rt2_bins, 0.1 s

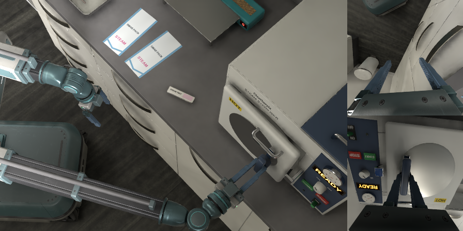R 1024 -204 1079, 72 69 0, -69 72 0, 22. L 503 40 848, 21 -5 -98, 28 96 1, 80. Camera 831 -581 2426, -4 36 -93, 100 4 -3

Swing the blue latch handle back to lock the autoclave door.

0 130 130 128 128 128 128 255 128 128 128 128 128 128 0
